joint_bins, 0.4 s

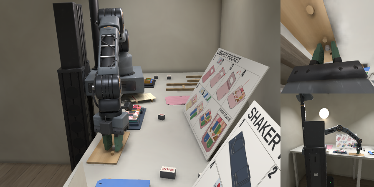R joints 91 65 63 0 51 -160, 52 -586 22, 1 -1 -100, 93 -36 1, 24. Torso joints 525. Base. Camera 120 -1320 401, 3 96 -28, 100 -5 -5

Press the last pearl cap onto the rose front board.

128 129 127 128 128 128 0 128 128 128 128
